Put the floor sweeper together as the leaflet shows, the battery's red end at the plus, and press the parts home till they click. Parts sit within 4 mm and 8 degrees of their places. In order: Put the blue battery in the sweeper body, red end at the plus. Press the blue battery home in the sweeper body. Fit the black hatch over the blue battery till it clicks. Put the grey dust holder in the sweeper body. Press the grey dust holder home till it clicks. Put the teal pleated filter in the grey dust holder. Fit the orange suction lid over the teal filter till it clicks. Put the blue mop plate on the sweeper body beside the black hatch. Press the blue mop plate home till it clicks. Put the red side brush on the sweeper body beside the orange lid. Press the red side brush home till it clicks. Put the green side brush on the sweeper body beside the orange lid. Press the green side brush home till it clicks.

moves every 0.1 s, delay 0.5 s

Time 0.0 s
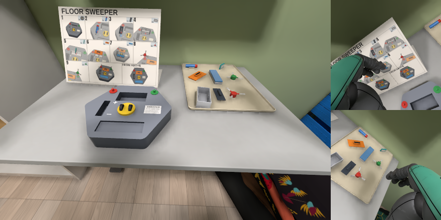C542 R579497308500600500497500600096t515488623i521606624m504606625r487607622l472604602e620509239 L474491335500600500504500400096t515512623i521394624m504394625r487393622l472396602e417488268 E498519

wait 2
R500501500e501498497 L500501500e498498499
Re502496495 Le497495498
Re503492492 L500501500e496492497
R500501500e504490490 Le495491497
Re504488488 Le494488496
Re505486486 Le494486494
Re504485486 Le494485494
Re504485486 Le494485494
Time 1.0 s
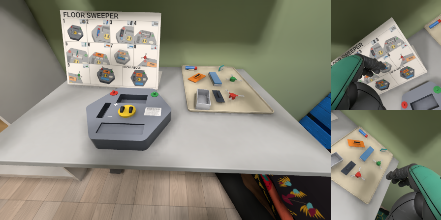C542 R579499309500600500497500600096t515488623i521606624m504606625r487607622l472604602e620510239 L474493336500600500503500400096t515512623i521394624m504394625r487393622l472396602e416489268 E498519

Re504484486 Le495484494
R500501499e504483486 Le495485494
Re503482486 L500500500e496484494
R500500500e503482487 Le496484494
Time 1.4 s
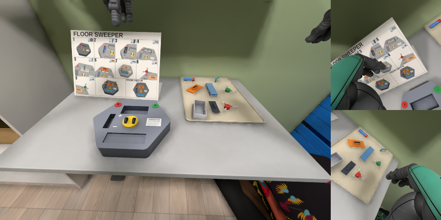C539 R579510314500600500497500600096t515488623i521606624m504606625r487607622l472604602e622516239 L474504341500600500504500400096t515512623i521394624m504394625r487393622l472396602e414494271 E498519

Re503481487 Le497483494
R500499500e502480487 L500499500e497481493
Re502482488 Le498484494
R500499499e501486492 Le498488496
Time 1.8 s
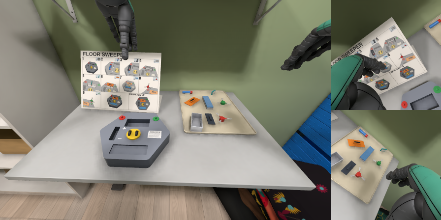C535 R579522320500600500497501600096t515488623i521606624m504606625r487607622l472604602e623522240 L474516347500600500504500400096t515512623i521394624m504394625r487393622l472396602e412501275 E498519

Re501490494 L500500500e499491497
Le499492497
R500499499 L500499499
hold
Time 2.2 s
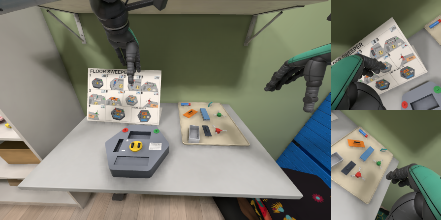C532 R579534326500600499497501600096t515488623i521606624m504606625r487607622l472604602e624526241 L474528353500600500504500400096t515512623i521394624m504394625r487393622l472396602e410506278 E498519

R500499500 L500499500
hold
hold
L500498499
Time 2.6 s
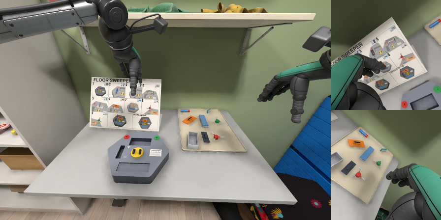C530 R579541329500600500497500600096t515488623i521606624m504606625r487607622l472604602e624527241 L474535356500600500504500400096t515512623i521394624m504394625r487393622l472396602e410507280 E498519

R499499499
R497500499500500501500
R493502499499501504500
R487504498498501509500
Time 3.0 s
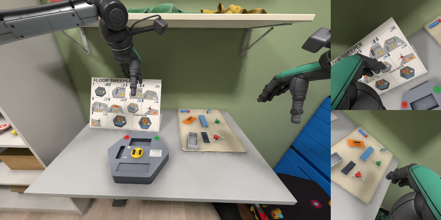C531 R579540329500600499497501600096t515488623i521606624m504606625r487607622l472604602e624527240 L474535356500600500504500400096t515512623i521394624m504394625r487393622l472396602e410507279 E498519

R480505497497502513500
R474506495496503517500
R467506493494505521500
R462506491491506526500
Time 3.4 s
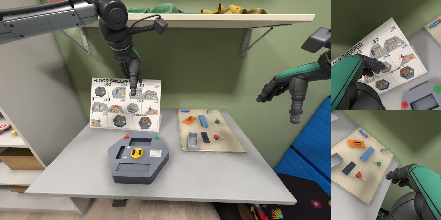C531 R578541329499600499497501600096t515488623i521606624m504606625r487607622l472604602e624527241 L474535356500600500504500400096t515512623i521394624m504394625r487393622l472396602e410507280 E498519

R458504489488508530500
R455502487485510534500
R453498485481512537500
R453493484476514540500
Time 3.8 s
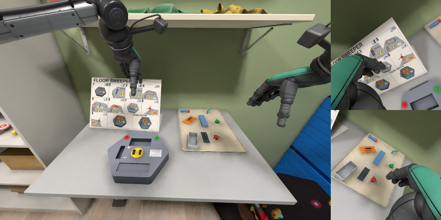C531 R568543327480598495500505600096t515488623i521606624m504606625r487607622l472604602e624528241 L474535356500600500504500400096t515512623i521394624m504394625r487393622l472396602e410507280 E498519

R455487484470516542500
R458483486465518544500
R464479490459520545500
R471478496453521545500
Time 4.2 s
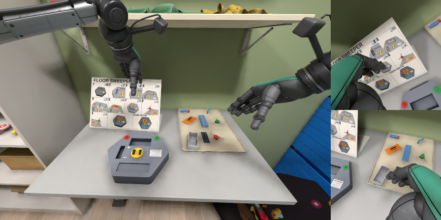C531 R549544322440578484506524597096t515488623i521606624m504606625r487607622l472604602e625529240 L474535356500600500504500400096t515512623i521394624m504394625r487393622l472396602e410507279 E498519

R479478502447521546500
R487480509442521546500
R496484516438522547500
R504490523436522547500
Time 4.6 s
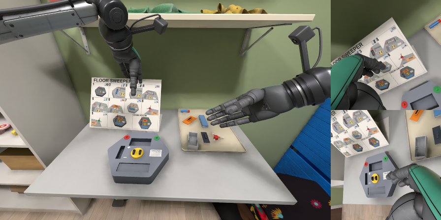C531 R530537316404522481500565576096t515488623i521606624m504606625r487607622l472604602e625532239 L474535356500600500504500400096t515512623i521394624m504394625r487393622l472396602e410507279 E498519

R511497529434523547500
R518503533434524548500
R523508534436525549500
R527511531440526547500
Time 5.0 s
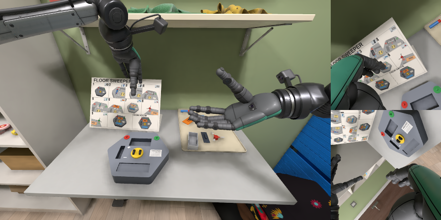C531 R522525319411459521462591518096t515488623i521606624m504606625r487607622l472604602e625534237 L474534356500600500504500400096t515512623i521394624m504394625r487393622l472396602e410507280 E498519

R527513526446527543500
R527513519451527539500
R525514511457527536500
R522515504461527533500
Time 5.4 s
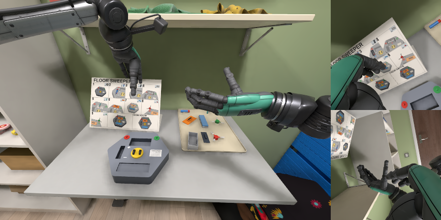C531 R529525334461464585411538475096t515488623i521606624m504606625r487607622l472604602e626535236 L474534356500600500504500400096t515512623i521394624m504394625r487393622l472396602e410507280 E498519

R519515497464526529500
R516516490466526526500
R513516484468525523500
R510516480471524521500
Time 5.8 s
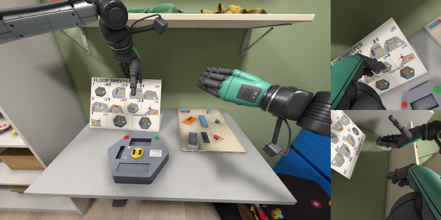C531 R542533345501526597405471509096t515488623i521606624m504606625r487607622l472604602e625535238 L474534356500600500504500400096t515512623i521394624m504394625r487393622l472396602e410507280 E498519

R508515477473522518500
R506513475475520515500
R505511474477519511500
R504509474479517509500
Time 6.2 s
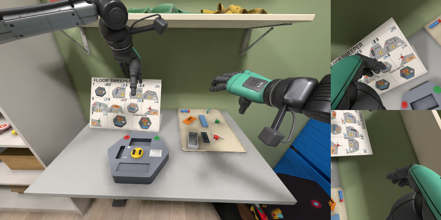C531 R549542342512572568434454560096t515488623i521606624m504606625r487607622l472604602e625533241 L474534356500600500504500400096t515512623i521394624m504394625r487393622l472396602e410507279 E498519

R503508476482515507500
R503505478485513505500
R502504481487511503500
R502502484490508502500
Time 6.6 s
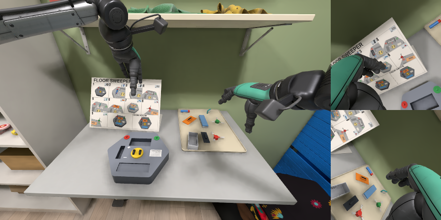C531 R552549329506595530470473592096t515488623i521606624m504606625r487607622l472604602e624531243 L474534356500600500504500400096t515512623i521394624m504394625r487393622l472396602e410507280 E498519

R502501489493506502500
R501500493496504501500
hold
R500500499499500500500
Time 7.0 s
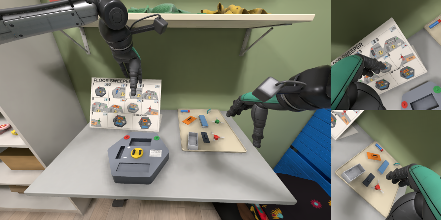C531 R553552319502600507490493599096t515488623i521606624m504606625r487607622l472604602e623530245 L474534356500600500504500400096t515512623i521394624m504394625r487393622l472396602e410507280 E498519

hold
hold
L498500498
L490501491
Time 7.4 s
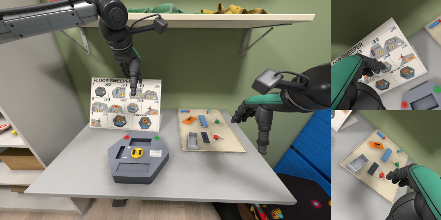C531 R554553316500600500497500600096t515488623i521606624m504606625r487607622l472604602e623530245 L474534356500600500504500400096t515512623i521394624m504394625r487393622l472396602e410507280 E498519

L480503483
L468506473
L459508466
L452509461e455512462
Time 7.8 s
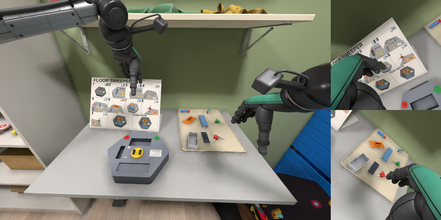C531 R554553316500600500496500600096t515488623i521606624m504606625r487607622l472604602e623530245 L474534356500600500504500400096t515512623i521394624m504394625r487393622l472396602e410507279 E498519

L450509459
L449509458
L449509457
L449510457
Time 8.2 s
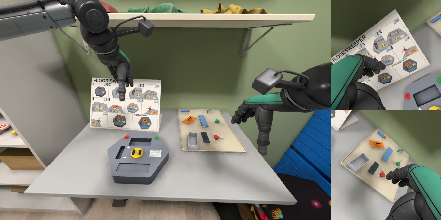C531 R554553316500600500496500600096t515488623i521606624m504606625r487607622l472604602e623530245 L464536348500600500504500400096t515512623i521394624m504394625r487393622l472396602e401509275 E498519

L450510458
L453509461
L458508466
L467506473
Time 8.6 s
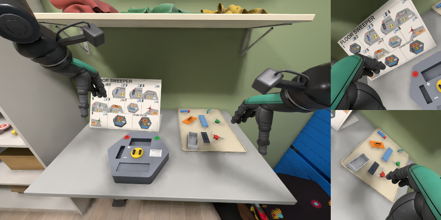C531 R554553316500600500496500600096t515488623i521606624m504606625r487607622l472604602e623530245 L444540332500600501504501400096t515512623i521394624m504394625r487393622l472396602e383516258 E498519

L477504481
L488502490
hold
hold
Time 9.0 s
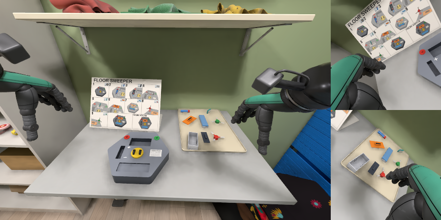C531 R554553316500600500496500600096t515488623i521606624m504606625r487607622l472604602e623530245 L425544316500600500504500400096t515512623i521394624m504394625r487393622l472396602e372527236 E498519

hold
L500500500500499500500 B502500500
B506500500
L500500500 B513500500
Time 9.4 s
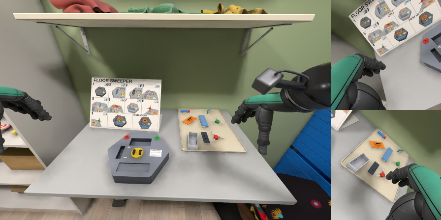C531 R554553316500600500496500600096t515488623i521606624m504606625r487607622l472604602e623530245 L416546309500600500503500400096t515512623i521394624m504394625r487393622l472396602e370534224 E498519

B521501500
B529501500
B534501500
B538501500
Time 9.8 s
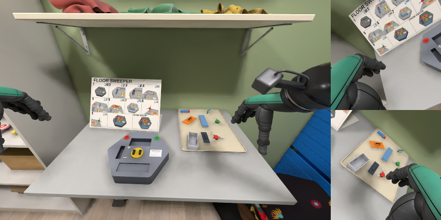C530 R554553316500600500496500600096t515488623i521606624m504606625r487607622l472604602e623530245 L416546309500600500504500400096t515512623i521394624m504394625r487393622l472396602e370534224 E498519

B540501501
B542501501
B543501500
B542501500
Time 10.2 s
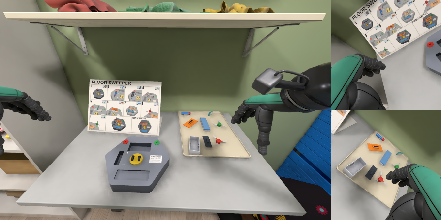C530 R554553316500600500496500600096t515488623i521606624m504606625r487607622l472604602e623530244 L416546309500600500504500400096t515512623i521394624m504394625r487393622l472396602e370534223 E498519

B539501500
B535500501
B531500500
B524500500
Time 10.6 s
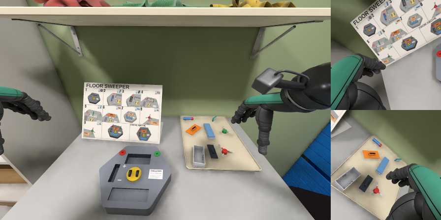C531 R554553316500600500496500600096t515488623i521606624m504606625r487607622l472604602e623530243 L416546309500600500504500400096t515512623i521394624m504394625r487393622l472396602e370534222 E498519

B517501500
B510501500
hold
hold
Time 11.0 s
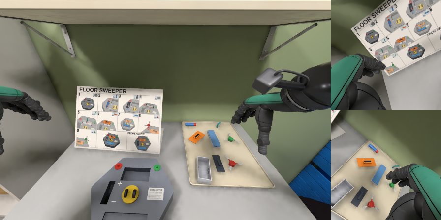C531 R554553316500600500496500600096t515488623i521606624m504606625r487607622l472604602e623530243 L416546309500600499504499400096t515512623i521394624m504394625r487393622l472396602e370533222 E498519

hold
hold
hold
hold
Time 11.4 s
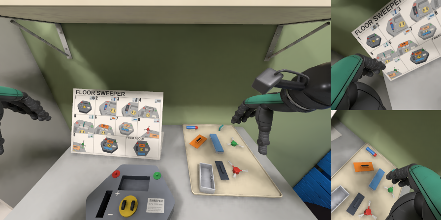C531 R554553315500600499496501600096t515488623i521606624m504606625r487607622l472604602e623530245 L416546309500600499504499400096t515512623i521394624m504394625r487393622l472396602e370533223 E498519

hold
hold
E500501
E496516
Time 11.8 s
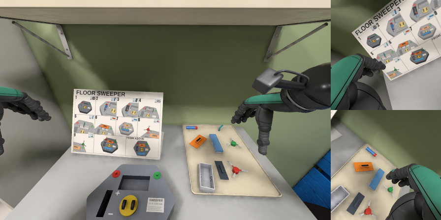C531 R554553316500600500496500600096t515488623i521606624m504606625r487607622l472604602e623530245 L416546309500600500504500400096t515512623i521394624m504394625r487393622l472396602e370534224 E498519

E490541
E483566
E481573
E485557
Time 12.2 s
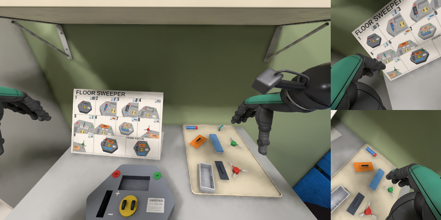C531 R554553316500600500496500600096t515488623i521606624m504606625r487607622l472604602e623530245 L416546309500600500504500400096t515512623i521394624m504394625r487393622l472396602e370534224 E498519

hold
hold
hold
hold
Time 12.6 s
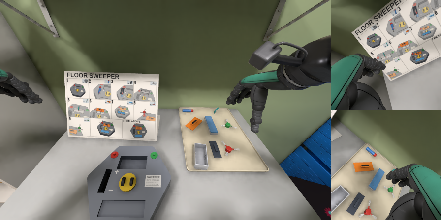C540 R550550319500600500492500600096t515488623i521606624m504606625r487607622l472604602e622526252 L413542307500600500508500400096t515512623i521394624m504394625r487393622l472396602e370530221 E495528

hold
hold
hold
Ri499500500m500496500
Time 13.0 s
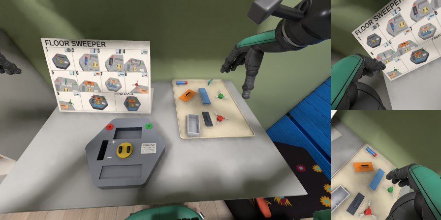C549 R546547323500600500488500599096t515488623i521606624m504606625r487607622l472604602e621524259 L410540306500600500512500401096t515512623i521394624m504394625r487393622l472396602e370528217 E493537

Ri498500500m500476497r500484501l500495502
Ri496500500m501449480r500456492l502471507
Ri495500500m502444456r502437465l506442492
Rm502465456r503451448l507441464
Rm501487472r502477457l505466455
Rl501492465
Rm500499495l500500488
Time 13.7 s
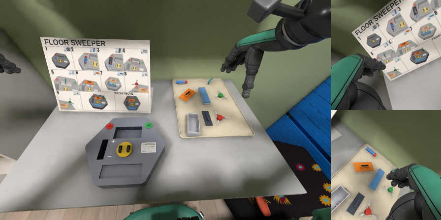C549 R546547323500600500488500599095t515488623i520606624m504591624r487598623l472601604e621524259 L410540306500600500512500401096t515512623i521394624m504394625r487393622l472396602e370527217 E493537

R500500501t500501500i500498500r500501495l501500494
R496506513500497499500t500507501i500493501
R492514529501493497500t500509501i500490500
R488521542502485494500t500508501i500499499
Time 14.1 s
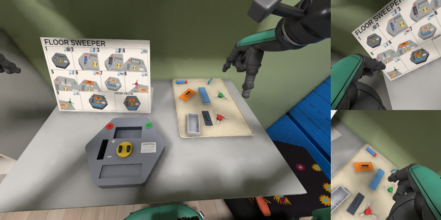C549 R546547323500600500488500599071t515488623i515604624m506544579r490539572l479538569e621524259 L410540306500600500512500401096t515512623i521394624m504394625r487393622l472396602e370527217 E493537

R486524547503476490500t500507500
R486524547505471488500t500505500i500499499
R487523545507469488500t500505501i500494501m500500499
R487522543509468489500t500501500i500498500m500499500e487502519
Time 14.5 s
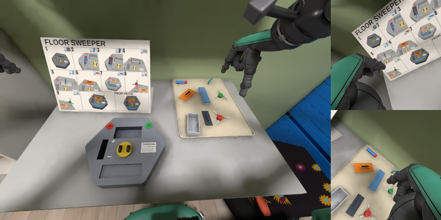C549 R546548327501600500486500599063t515492624i515596627m506544575r490540566l479539560e621524260 L410539306500600500512500401096t515512623i521394624m504394625r487393622l472396602e370528218 E493537

R487522543510467490500i500499500
R488521543511467491500
R489523542512468492500
R490523542513468494500m500501500
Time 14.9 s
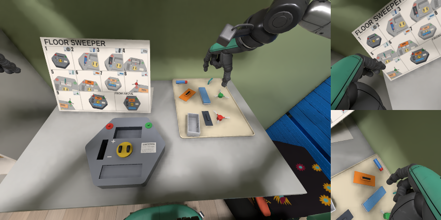C549 R541558345514599506455501589054t515500624i515594625m506544574r490540566l479539559e615525271 L410540306500600500512500401096t515512623i521394624m504394625r487393622l472396602e370527217 E493537

R490523542513468495500
R490523543514467497500
R490525544514468498500
R491531544512474499500
